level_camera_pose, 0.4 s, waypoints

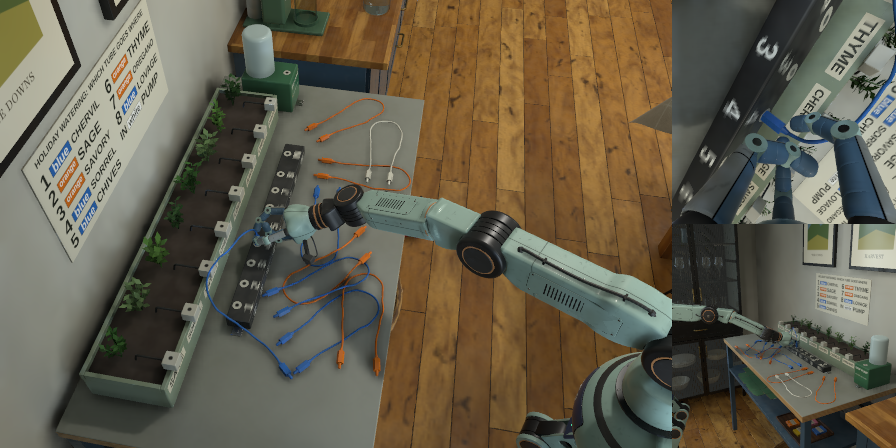R -180 1190 941, -90 44 -1, -44 -90 1, 25, tips 0 26 106, 15 8 142, -16 8 142. Base. Camera 2072, 0 77 64, 100 -1 0
R455798485410544499456410501025t500500500i500500500m500500500 B500500500

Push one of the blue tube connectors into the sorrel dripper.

R455798485410544499456410501024t500500504i500501505m501501505
